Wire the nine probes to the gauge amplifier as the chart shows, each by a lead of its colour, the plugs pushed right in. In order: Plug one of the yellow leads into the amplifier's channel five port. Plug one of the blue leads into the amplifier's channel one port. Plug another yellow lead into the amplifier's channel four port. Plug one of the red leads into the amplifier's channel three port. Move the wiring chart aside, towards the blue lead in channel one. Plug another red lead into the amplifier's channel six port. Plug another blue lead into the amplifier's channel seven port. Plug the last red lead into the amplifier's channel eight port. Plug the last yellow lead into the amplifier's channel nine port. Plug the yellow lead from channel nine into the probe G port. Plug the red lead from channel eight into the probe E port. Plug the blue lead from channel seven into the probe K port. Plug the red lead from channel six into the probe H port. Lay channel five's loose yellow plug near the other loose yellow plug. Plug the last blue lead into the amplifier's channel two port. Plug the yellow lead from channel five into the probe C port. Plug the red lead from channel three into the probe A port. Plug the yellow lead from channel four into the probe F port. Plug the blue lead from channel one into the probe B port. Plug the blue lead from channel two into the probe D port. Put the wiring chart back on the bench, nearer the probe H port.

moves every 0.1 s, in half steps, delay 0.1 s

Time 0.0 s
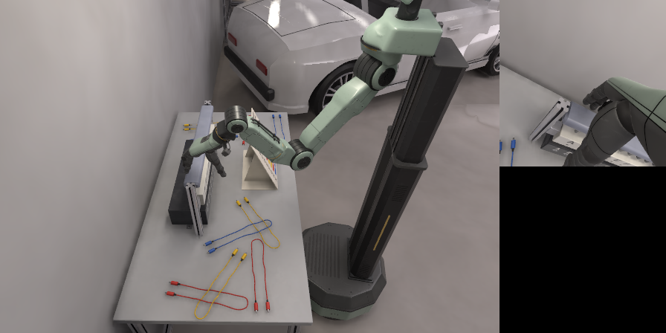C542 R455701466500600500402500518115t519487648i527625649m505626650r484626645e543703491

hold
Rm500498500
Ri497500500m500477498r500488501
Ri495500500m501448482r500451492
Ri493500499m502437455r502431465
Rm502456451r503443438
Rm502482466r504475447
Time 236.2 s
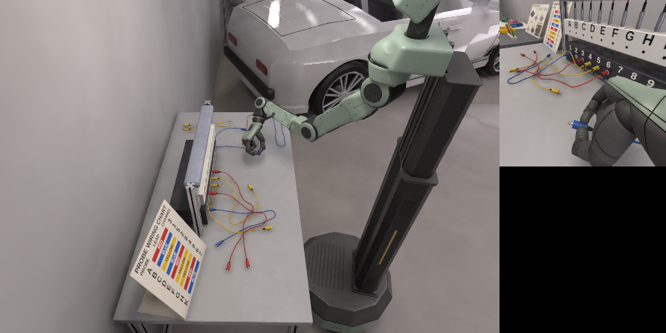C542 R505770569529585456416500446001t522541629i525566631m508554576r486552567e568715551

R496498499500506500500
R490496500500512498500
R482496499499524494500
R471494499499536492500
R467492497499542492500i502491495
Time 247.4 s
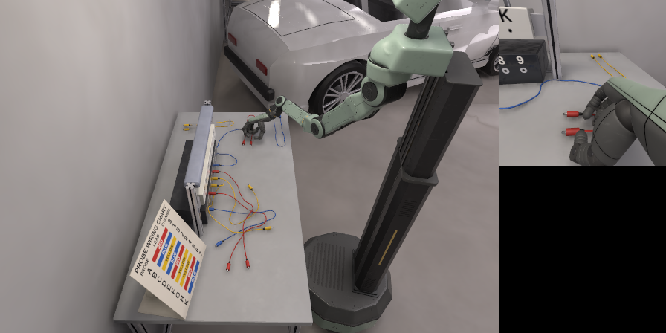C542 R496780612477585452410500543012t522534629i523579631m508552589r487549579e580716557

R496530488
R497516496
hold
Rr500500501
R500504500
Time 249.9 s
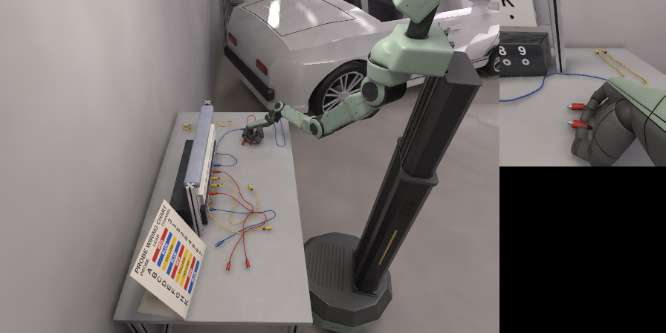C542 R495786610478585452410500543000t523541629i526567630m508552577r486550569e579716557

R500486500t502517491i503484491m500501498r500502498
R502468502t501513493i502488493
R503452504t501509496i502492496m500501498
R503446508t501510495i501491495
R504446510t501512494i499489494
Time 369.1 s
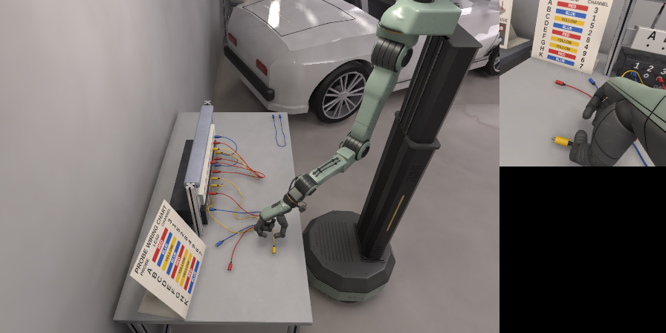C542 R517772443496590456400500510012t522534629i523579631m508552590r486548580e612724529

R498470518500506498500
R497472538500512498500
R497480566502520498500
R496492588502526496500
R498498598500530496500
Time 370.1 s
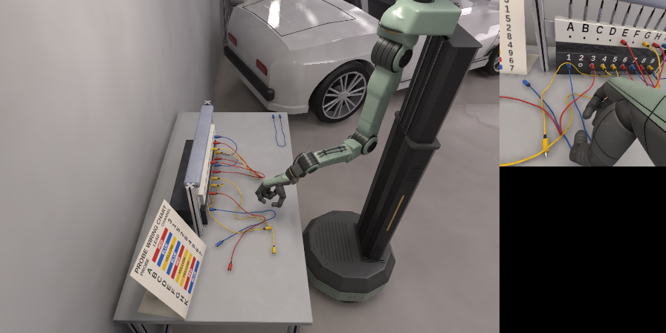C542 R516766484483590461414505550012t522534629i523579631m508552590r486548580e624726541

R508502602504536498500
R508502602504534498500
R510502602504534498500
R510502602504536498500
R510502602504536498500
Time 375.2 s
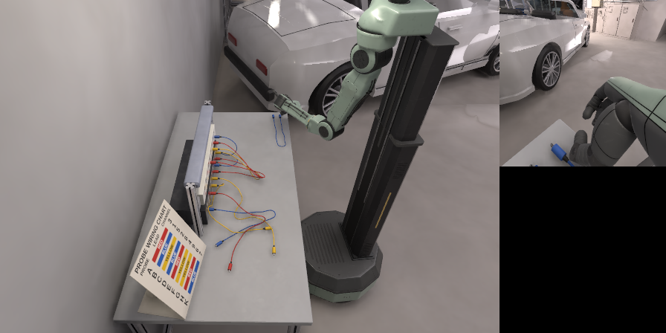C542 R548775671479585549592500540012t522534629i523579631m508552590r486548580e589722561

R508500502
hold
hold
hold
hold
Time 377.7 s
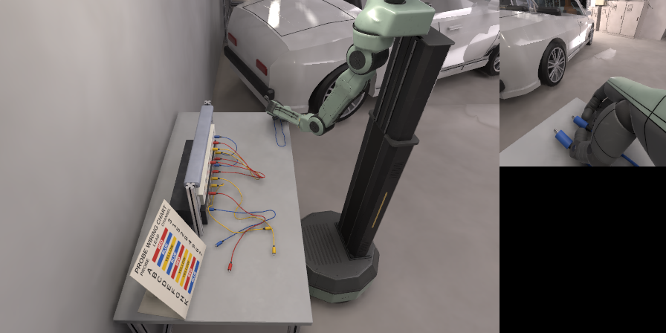C542 R540786675478585548591500541006t523538629i524573631m508552590r486548580e580719567

Rt499502500i500495500
Rt500502498i501496498m500500499
Rt500511495i502489494m500500497r500500497
Rt502518491i504483490m500499496r500500496
Rt502518492i504484491m500500496
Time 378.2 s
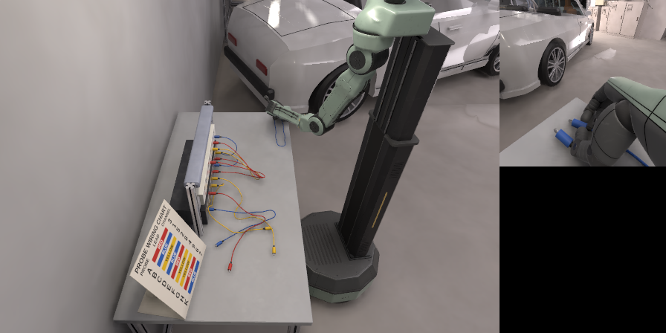C542 R540786675478585548591500541000t523540628i525567630m508552588r486548579e580719567

Ri504483490m500500496r500500497
Rt502518491m500500496r500500497
Rt502519491m500500496r500500497
Ri504482489m500500496r500501497
Rm500500496r500501497
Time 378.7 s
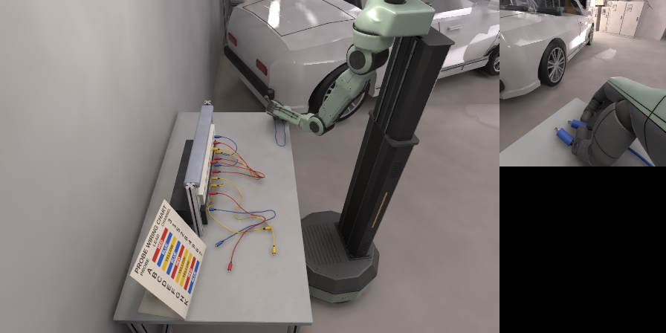C542 R540786675478585548591500541000t523541628i525567630m508552582r486548573e580719567

hold
R500502500t502519490m500501497r500501497
R500500500
R500494500
R500486500m500501499r500502499
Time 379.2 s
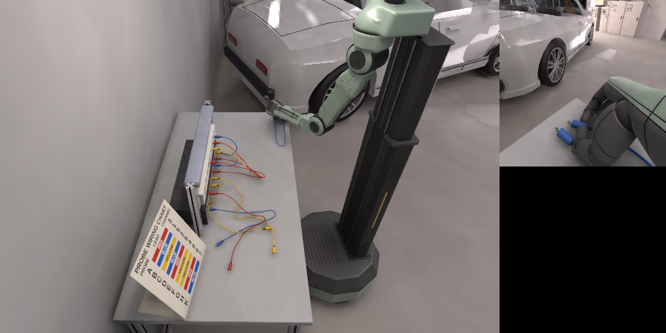C542 R540785674478585548591500541000t522541628i525567631m508553576r486550569e580719567

R500468498t502516493i503484491r500502499
R503454495t501511495i502488494m500501498r500501498
R504446493t501510495i502489494m500501499
R504448491t501512494i502488493
R502462492t502514493i503486492m500500501r500500501
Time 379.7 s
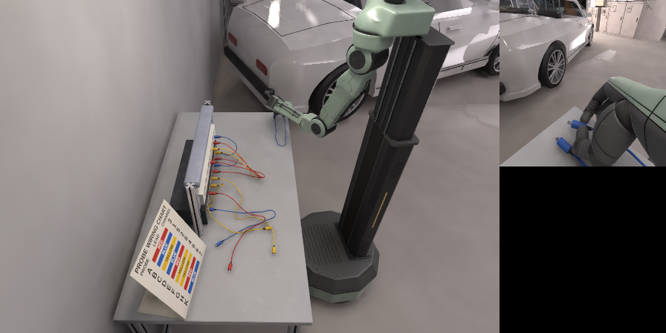C542 R541776673478585548591500541000t522541629i524567631m508554574r486552566e582720564

R501476496t502516492i503484490
Rt502515493i503485491
R500498500t502511495i502489494m500500499r500501499
Rt501509496i500490495r500500499
Ri500490494m500499500
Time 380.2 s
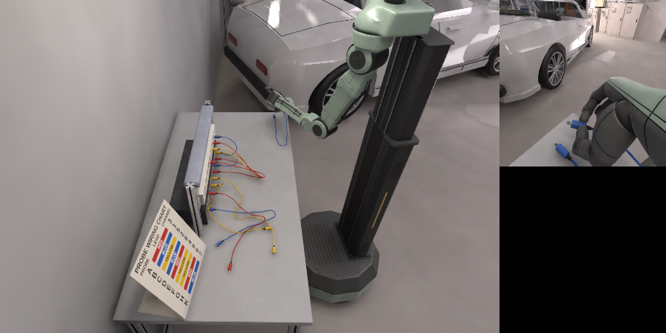C542 R541770672478585548591500541000t522541629i526567632m508554575r486552567e583721563

Rm500500501r500500501
hold
R499498496
R495496478500496500500
R489494459500492500500
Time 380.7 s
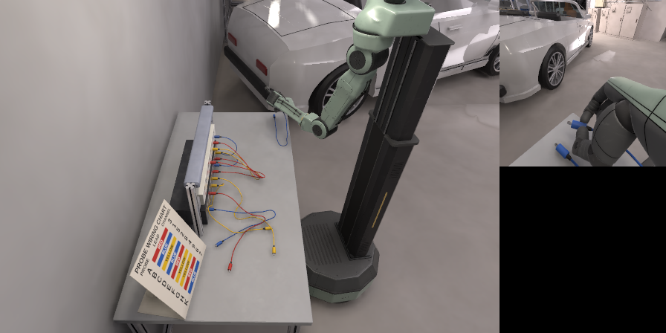C542 R541770672478585548591500541000t522541629i524567632m508554575r486552567e583721563

R485492448498492500500
R482490441498490500500t502510495
R476490425498486500500t502512494i502488493
R473490408498484500500t503514493i503486492
R471488401498484500500t503516492i504485491
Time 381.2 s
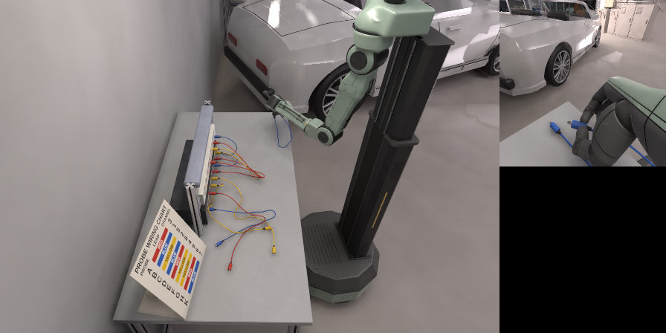C542 R536767656474585545587500549000t522541629i524567632m508554575r486552567e588724553

R471488399498482500500t503518491i504483489
R471488399498482502500t503520489i504481487
R471488401496482501500
R471490401496482499500
R473490400496482499500
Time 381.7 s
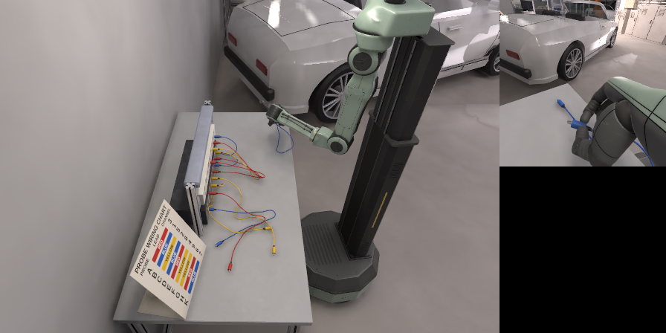C542 R528764628467586539578501563000t522541629i525567632m508554575r486552567e599726541

R473490400496482501500
R471490399496482501500
R471492399496482501500
R471494401496482501500
R473494400496482499500
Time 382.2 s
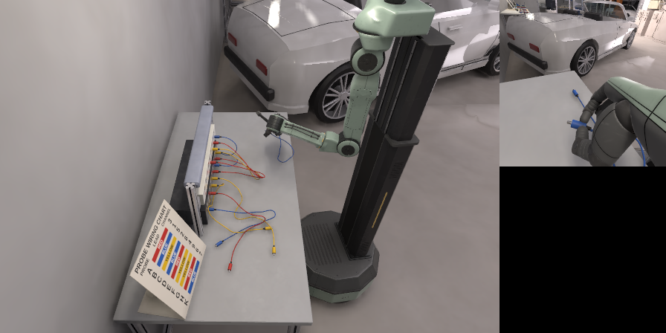C542 R520761599462587532566502575000t522541629i525567632m508554575r486552567e607726538

R473492400496480499500
R471494399496480501500
R471496399496482501500
R473496400496482499500
R471498397496482499500
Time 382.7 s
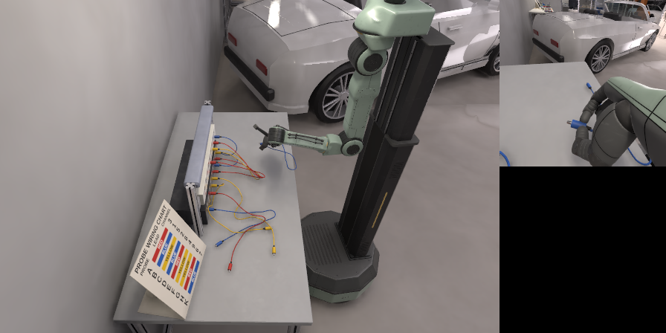C542 R512759571457587524553503585000t522541629i525567632m508554575r486552567e608726539

R471500397496482499500
R471500397496482499500
R471500397494480499500
R471502399494480499500
R471504399496482499500
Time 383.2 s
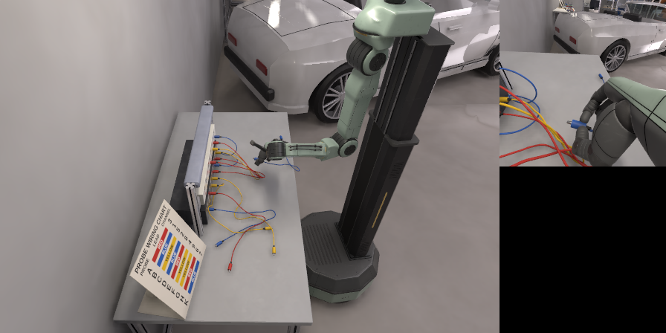C542 R505759542454588514538504593000t522541629i525567632m508554575r486552567e600726537

R467506399496482501500
R465508400496482501500
R462510402496482499500
R458514403496482499500
R453518408496482499500
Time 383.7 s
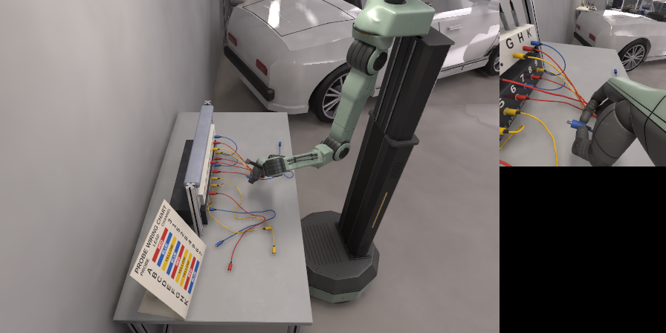C542 R496761514453588505522506597000t522541629i525567632m508554575r486552567e589725529

R440522417496482499500
R429524431496484499500
R414524454496490499500
R405524477498494502500
R408526492498496502500
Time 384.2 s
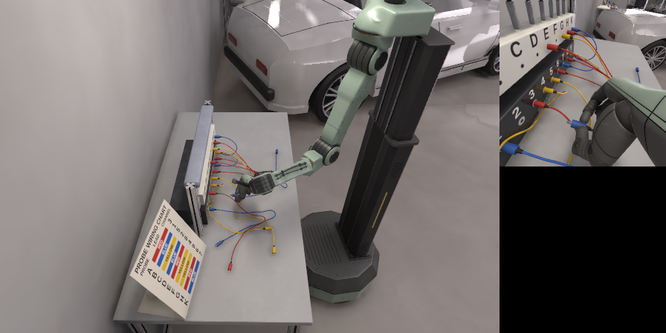C542 R478767493454589497508508599000t522541629i525567632m508554575r486552567e574719516

R420528501
R444524504
R469518503
R485508503
R496502501
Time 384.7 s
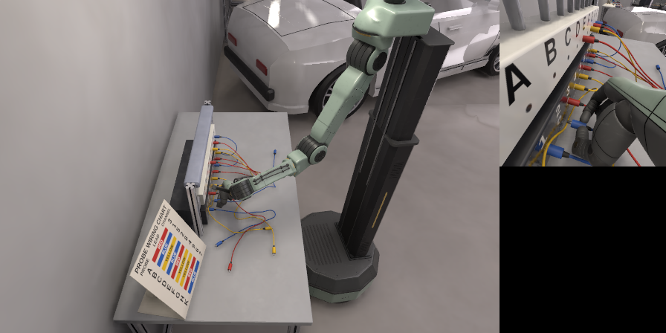C542 R460774492453588496507508599000t522541629i525567632m508554575r486552567e560712510

Rt503518491i503483489
Rt502514493i502487492m500500499r500500499
Rt502509496i502490495
R495500503500498498500
R493502505498496498500
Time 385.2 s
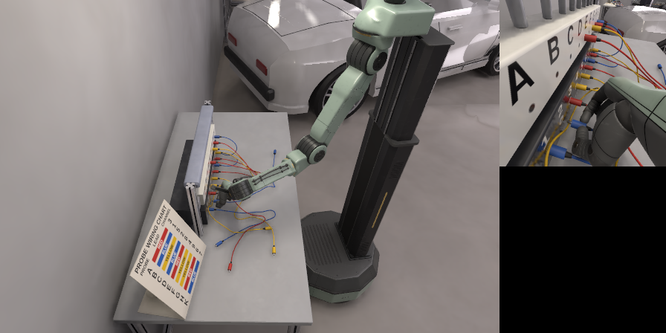C542 R459774492453588495506509599000t522541629i525567632m508554575r486552567e560712510

R491502504m500500501
R491500502
R492498500
R492500498
R492500498
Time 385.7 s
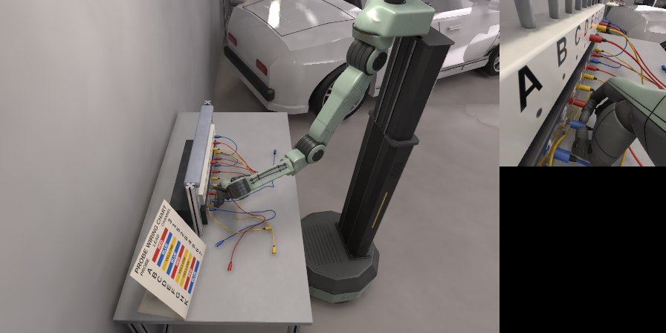C542 R457775493454589494505509599000t523541629i526567632m508554575r486552567e558711510

R492498500
Rt502511495i500490494r500499501
Rt503513493i501488492
Rt503514492i502486491
Rt504516491i503485490
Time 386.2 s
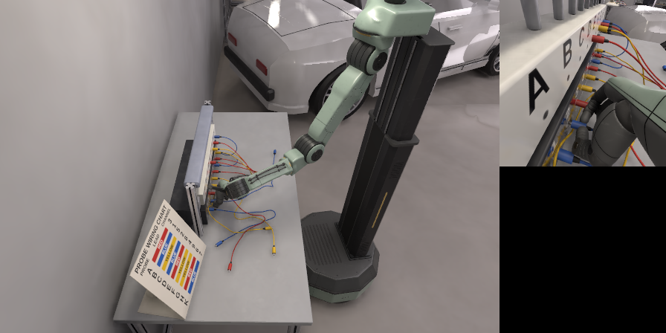C542 R456775493454589494505509599000t522541629i525567632m508554576r486551567e557710510

R498500500t503519490i503482488
R494498499t504520489i504482488
R490498498
R488496497
R486496499
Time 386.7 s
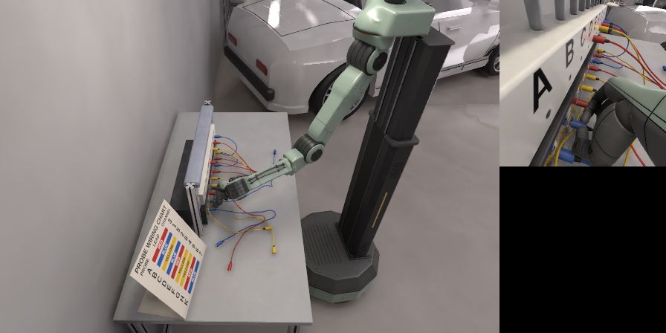C542 R456775493454589494505509599000t522541629i525567632m508554576r486551567e556710509

R484498499
R482498498
R482498498
R484498499
R484498499
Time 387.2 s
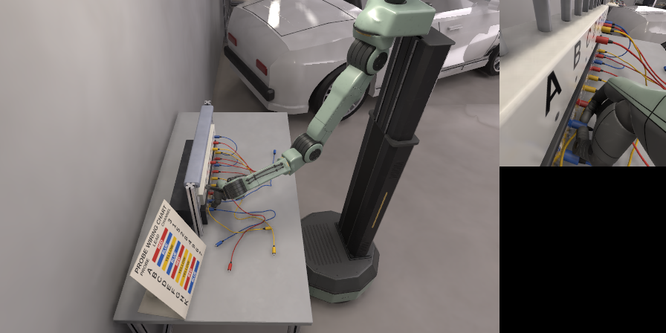C542 R454774493454589494505509599000t521542629i524567632m508554576r486551567e555709509

R486498499
R492498498
R498500500
R500500500
hold
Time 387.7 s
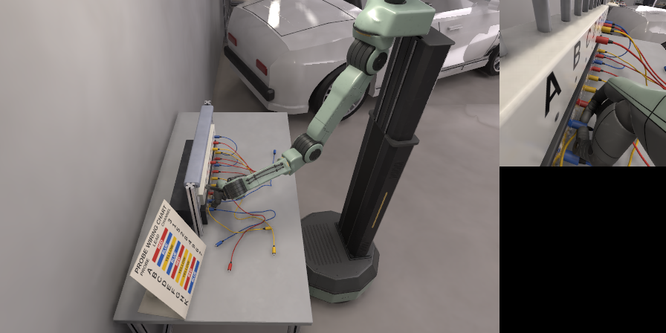C542 R454774493454589494505509599000t521542629i525567632m508554576r486551567e555709509

hold
Rt502510495i502490494
R498500498t499500500i500499500
Rt500499500i500501500
R500498498
R509494498t500499500i500501500
R519486496t500498500
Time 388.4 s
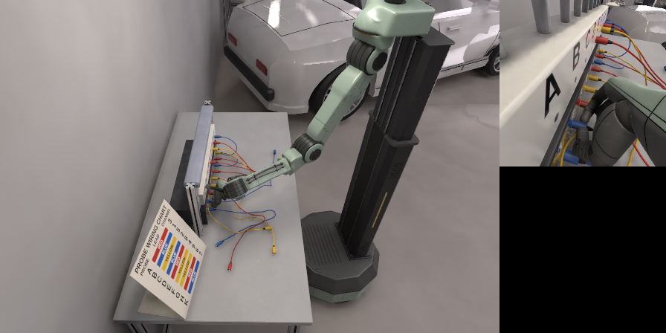C542 R454774493454589494505509599002t521540629i524569632m508554576r486551567e555709509

R535474491500496500500t500495500i499505499m500500501r500500501
R549462484500488500500t501499500i500503498m500499504r500499503
R554458469502472502500t501498500i500505499m500499507r500499506
R554460450502458502500t500495500i499506500m500500507r500499506
R555468445501450504500i499506500m500500507r500499506
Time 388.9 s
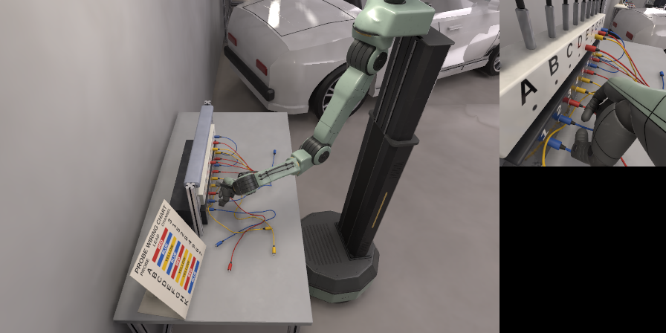C542 R464766488455588489493509599007t522538629i524573631m508553580r486550571e567716513

R555478445499446504500t500497500m500499506r500499505
R560490450499444504500t501501500m499499505r500499504
R566500453499444504500r500499503
R570508454497444505500t500501500
R570512454497444505500i500499500
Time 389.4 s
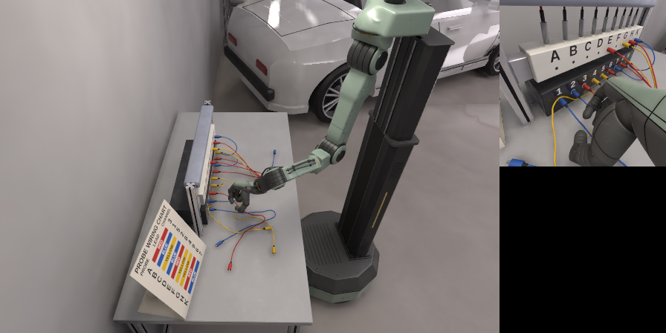C542 R481761472463587468446508584013t522534629i523579631m508552589r486549579e586723523

R571516454497444505500
R571518454497446505500
R574518453499446506500
R576518451499444504500
R575520449499446504500
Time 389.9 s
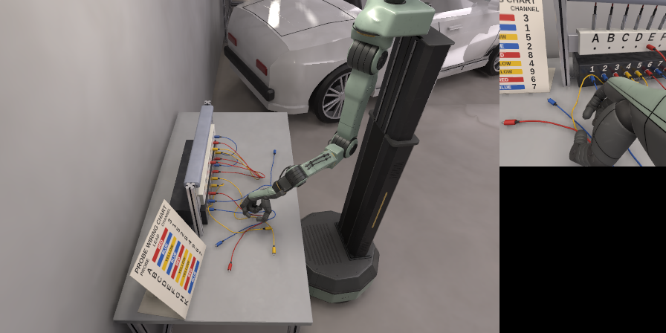C542 R502765458480585452411504545012t522534629i523579631m507552589r487548580e602726537

R572524450499450506500
R559528456499458506500
R541530462499470504500
R522528474498484500500
R508524483
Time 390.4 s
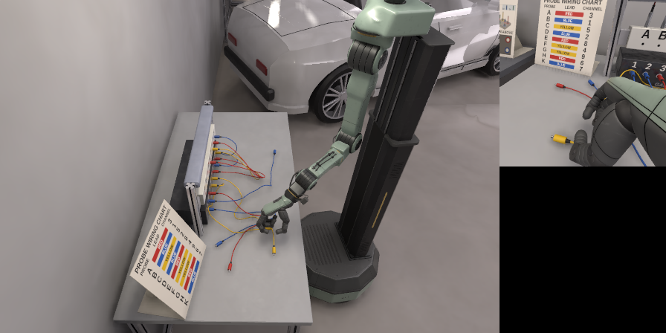C542 R520771446497585448400499505012t522534629i523579631m507552589r487548580e608726543

R502514492
hold
R500500500500500500500
hold
hold
R500508492
